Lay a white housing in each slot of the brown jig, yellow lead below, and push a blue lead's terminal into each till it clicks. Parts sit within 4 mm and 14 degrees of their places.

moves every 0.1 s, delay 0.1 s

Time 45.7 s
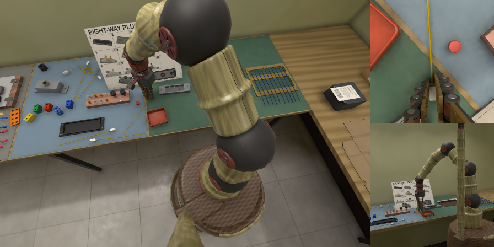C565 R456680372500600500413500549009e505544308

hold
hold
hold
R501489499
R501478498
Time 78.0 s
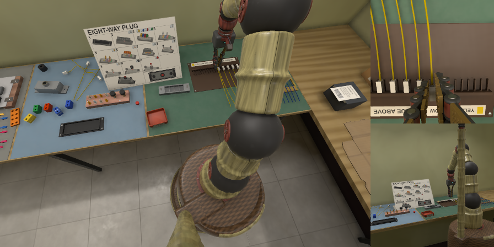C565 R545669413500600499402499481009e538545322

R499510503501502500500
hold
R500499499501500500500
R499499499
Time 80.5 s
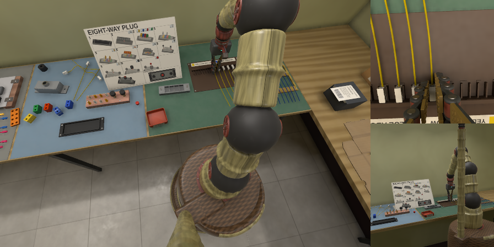C565 R544679415500600500401500483009e538550329

hold
hold
hold
hold
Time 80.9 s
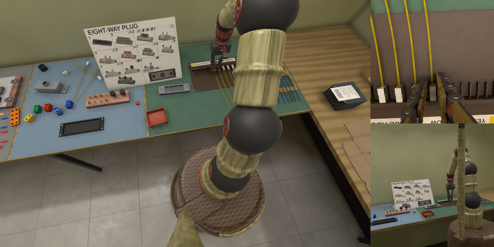C565 R544679415500600500401500483015e538550329

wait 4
R499497499
R499490499
R499479498501501500512
R497465497501502500500
R493457495501504500500
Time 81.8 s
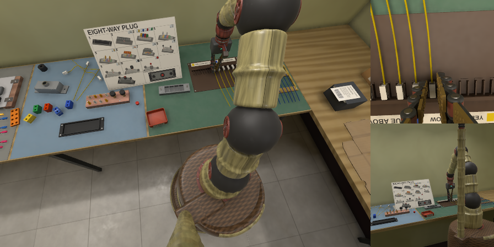C565 R544676414500600500401500483015e538549326

R482457490501505500500
R471464484500506501500
R460476479500506501500
R455487477501506501500
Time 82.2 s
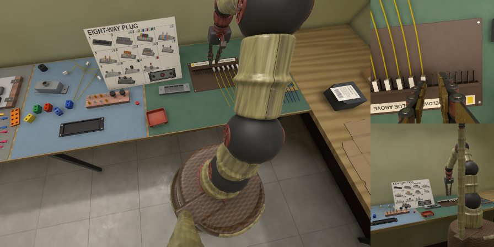C565 R537659411499600502401500490023e535542317

R452494477501506500500
R451494479500506501500
R449495481500506501500
R449496483501506501500
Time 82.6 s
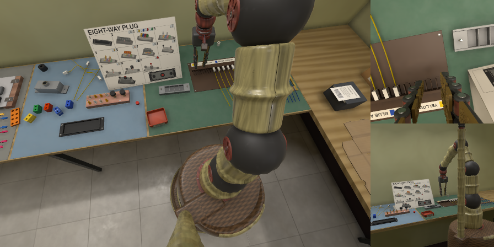C565 R518656403500600503400500499027e530538309

R448495485501506501500
R448494486501506502500
R448495487501506502500
R449495487501506501500
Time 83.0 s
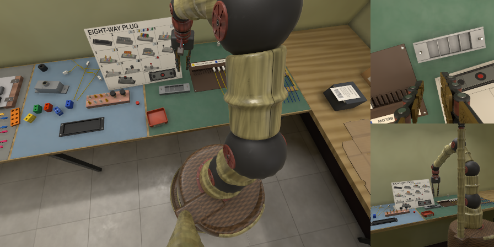C565 R497654397500600505400499508027e524537305

R453496488500505501500
R458496490500505501500
R468496492501504502500
R479497494
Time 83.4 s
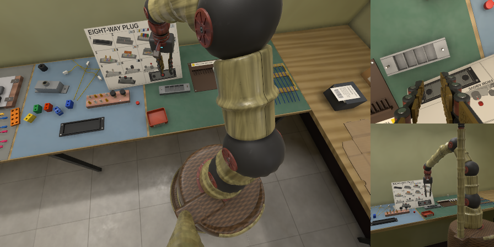C565 R477653393500600506401499515027e518538304

R491498497500501501500
R498498499
hold
hold
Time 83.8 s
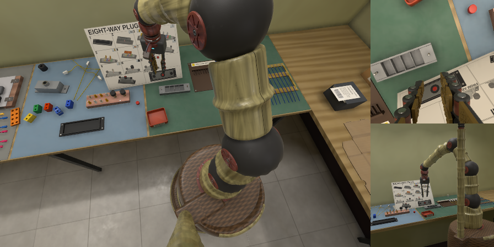C565 R471653391500600507402498518027e516538304

hold
hold
R502499500
R503499501
hold
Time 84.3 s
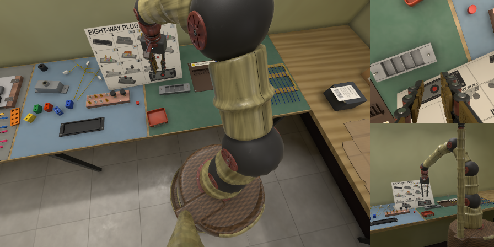C565 R471653391499600506402498518027e516538304

hold
hold
B501502500
B502508500
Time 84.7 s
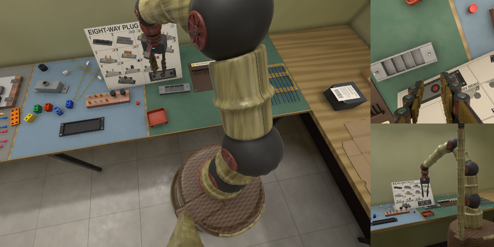C565 R471653392499600506402498518027e516538304

B505518500
B508528500
B511537500
B513545500
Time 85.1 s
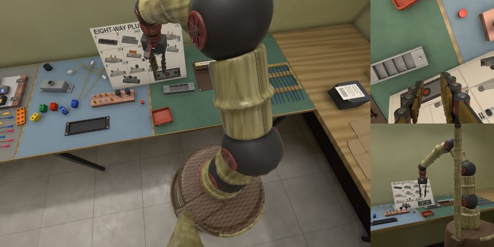C565 R471653392499600506402498518027e517538304

B515552500
B516558500
B517563500
B519567500
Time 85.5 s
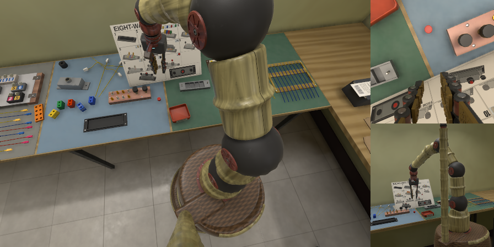C565 R471653392499600506402498518027e519538304

B520569500
R500499499 B520570500
B519569500
B519567500
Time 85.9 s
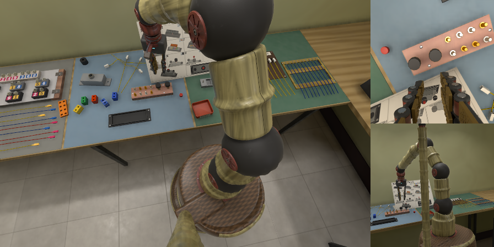C565 R471653391499600506402498518027e520538304

B518563500
B517558500
B515552500
B512545500
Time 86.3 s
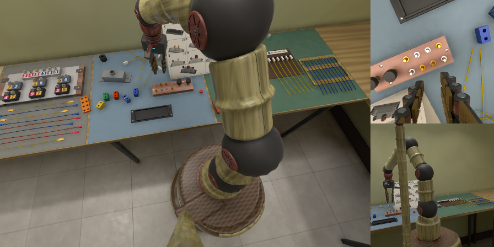C565 R472653392499600506402498518027e519538304

B510537500
B508528500
B505519500
B502509500
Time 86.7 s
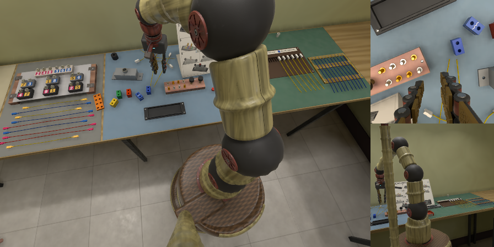C565 R472653392499600507402498518027e518538304

hold
hold
hold
hold
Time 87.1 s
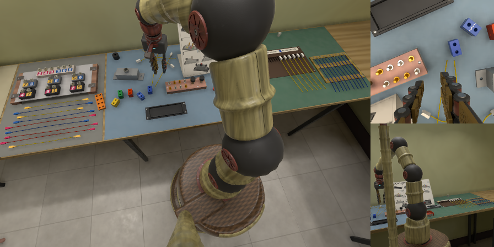C565 R471653392499600506402498518027e516538304

hold
hold
hold
R500501508
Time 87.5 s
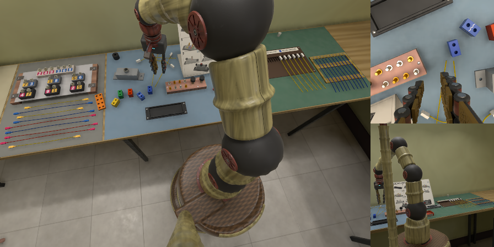C565 R471653391499600506402498518027e516538304

R498504518
R495509532
R494511541
R493513547
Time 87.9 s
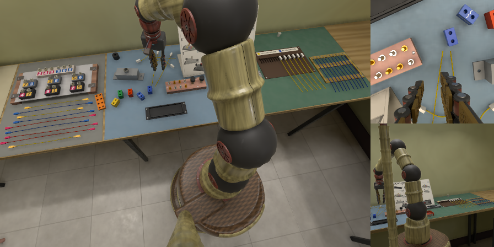C565 R469656401499600506402498518027e513541310

R493512549
R493513550
R492513550
R492513551
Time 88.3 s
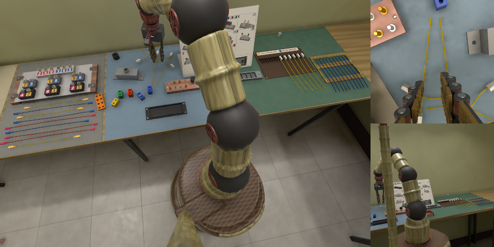C565 R466662421499600505402499518027e508551327

R492513550
R493512548
R493511542
R496508532
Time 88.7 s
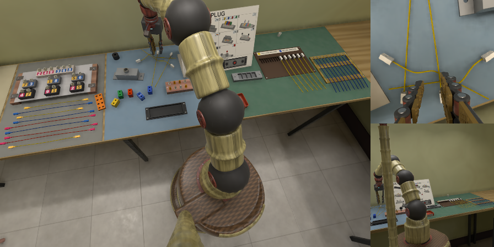C565 R463668441500600505402499518027e503565343

R498504521
R499500510
hold
hold
